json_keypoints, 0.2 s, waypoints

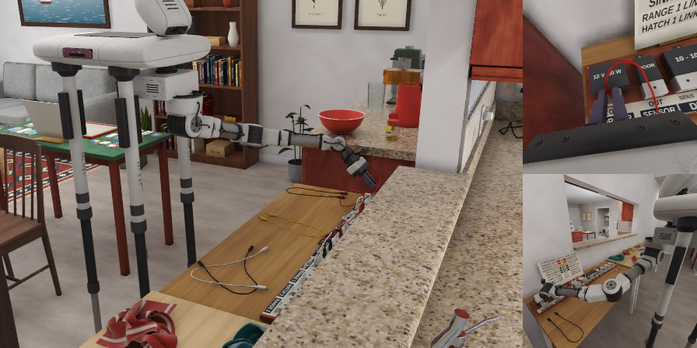R 810 497 799, 72 0 -70, -1 -100 0, 11. Base. Camera 1321 -1523 1564, -43 84 -33, 89 45 -1
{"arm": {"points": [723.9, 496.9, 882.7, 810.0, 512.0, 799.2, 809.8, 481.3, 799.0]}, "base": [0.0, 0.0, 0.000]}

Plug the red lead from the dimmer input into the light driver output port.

{"arm": {"points": [723.8, 496.8, 875.7, 810.0, 506.6, 792.2, 809.9, 486.6, 792.1]}}
